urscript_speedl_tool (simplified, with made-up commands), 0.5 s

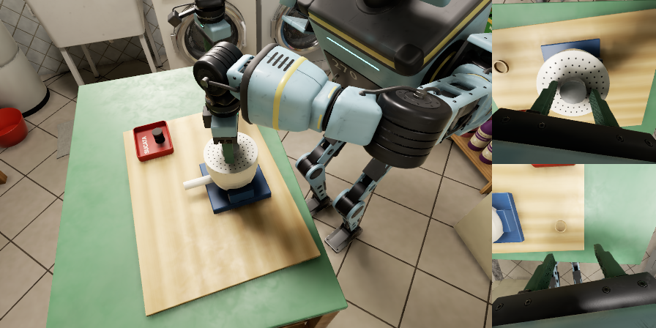R -97 495 716, -1 100 0, -49 0 87, 68. L -56 541 460, 1 100 0, -2 0 -100, 56. Base. Camera 1536, -3 80 60, 100 4 0

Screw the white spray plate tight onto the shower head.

right: speedl(in_tool([0.000, 0.000, 0.000, 0.00, 0.00, 0.00]), a=5)
right: rq_move(98)
left: speedl(in_tool([0.001, -0.001, 0.000, 0.00, 0.00, -0.88]), a=5)
left: rq_move(163)
set_base([0.000, 0.000, 0.000])
